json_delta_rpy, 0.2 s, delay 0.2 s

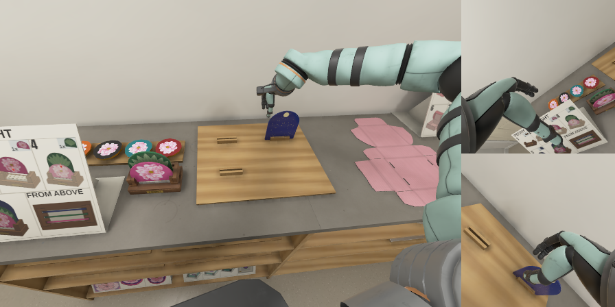R 590 -320 181, 0 0 -100, 98 -20 0, 34, tips 12 16 105, 18 62 106, 3 62 105. L 448 225 496, 0 0 -100, -100 0 0, 81, tips 13 10 103, 18 -89 104, 3 -90 105. Base. Head -18 42. Camera 120 -26 543, 64 -23 -74, -31 -95 3

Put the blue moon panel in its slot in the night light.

{"right": {"position": {"x": 4.8, "y": -34.3, "z": -1.8}, "grip": 0.41}, "left": {"position": {"x": 0.0, "y": -0.3, "z": 0.0}}}
